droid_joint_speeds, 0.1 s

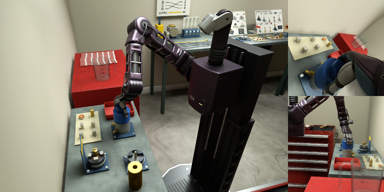R joints 134 15 -146 117 102 -74 156, 436 -164 125, 0 0 -100, 19 -98 0, 79, tips 13 -7 104, 17 85 105, 4 85 105, -11 84 102, -24 82 89. Torso joints 644. Base. Camera 689 590 703, -38 -76 -53, -89 45 0

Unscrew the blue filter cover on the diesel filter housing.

[0.18, 0.32, -0.08, 0.62, -1.13, 0.43, -0.62, 0.22, 0.008, 0.170, -0.018, 0.000, -0.093, 0.007, 0.000, -0.052, 0.000, 0.000, 0.000, 0.000, 0.000, 0.000, 0.000, 0.000, 0.000, 0.000, 0.00]
